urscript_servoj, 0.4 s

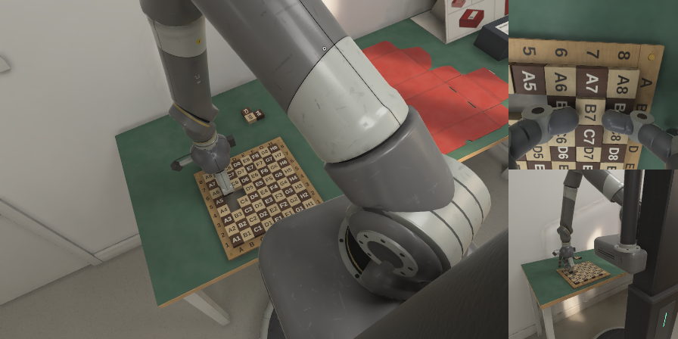R joints -28 45 -1 119 -5 19 18, 466 196 29, 1 -1 -100, 100 7 1, 21, tips 0 -26 159, 30 96 176, 0 18 161, -30 95 176. Torso joints 818. Base. Camera -39 189 775, 55 -10 -83, -34 -93 -12
servoj([-0.4824, 0.7786, -0.0253, 2.0758, -0.0834, 0.3251, 0.3147])
rq_move(220)
set_thumb([0.000, -0.026, 0.159])
set_index([0.030, 0.096, 0.176])
set_middle([0.000, 0.018, 0.161])
set_ring([-0.030, 0.095, 0.176])
set_torso([0.818])
set_base([0.000, 0.000, 0.0000])

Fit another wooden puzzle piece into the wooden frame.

servoj([-0.4818, 0.7796, -0.0259, 2.0768, -0.0829, 0.3218, 0.3154])
rq_move(216)
set_thumb([0.000, -0.028, 0.159])
set_middle([0.000, 0.020, 0.161])
set_ring([-0.030, 0.094, 0.177])
set_base([0.000, 0.000, -0.0004])
